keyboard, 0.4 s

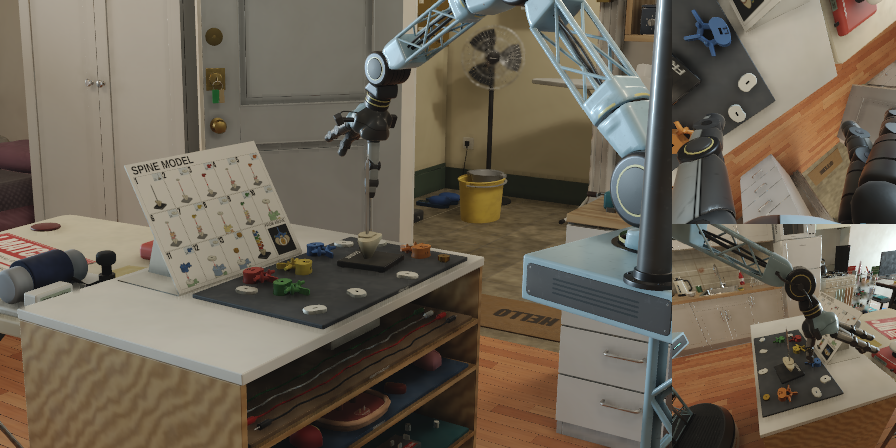R 51 440 2383, -25 91 32, -36 -39 85, 152, tips 0 -93 176, 30 125 157, 0 90 178, -30 125 157. Base. Camera 638, 0 24 97, 100 0 0

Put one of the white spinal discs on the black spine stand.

> a2 f27 s17 k4 e11 j3 thumb 0 5 0 middle 0 -5 0
